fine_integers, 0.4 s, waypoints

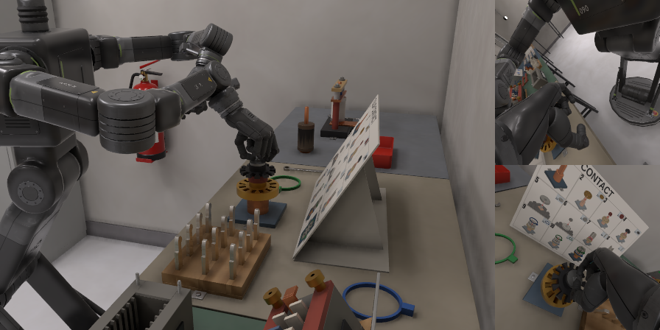R 524 -94 1038, 0 1 -100, 96 -27 0, 2, tips 17 34 106, 18 58 108, 6 44 64, -10 41 57, -22 40 52. L 341 79 1103, 0 0 -100, 51 86 0, 29, tips 16 -16 107, 16 -78 108, 6 -43 74, -10 -40 66, -21 -39 59. Base. Camera 554 -1135 1430, -5 93 -36, 100 5 -1
52427,-9407,103779,-25025,-18935,-60,172,1675,3441,10622,1827,5808,10813,630,4418,6355,-988,4136,5719,-2158,4012,5202,34149,7944,110265,8353,30272,44,2950,1625,-1630,10691,1647,-7811,10777,612,-4348,7397,-966,-4034,6609,-2141,-3886,5943,0,0,0

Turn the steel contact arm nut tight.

52449,-9254,103775,-26572,-16708,75,555,1671,3119,10697,1741,6069,10830,631,4418,6472,-989,4081,5823,-2156,3955,5307,34186,8038,110243,8355,30287,35,2965,1617,-1613,10688,1648,-7822,10778,614,-4341,7321,-967,-4033,6615,-2149,-3887,5985,17,5,2
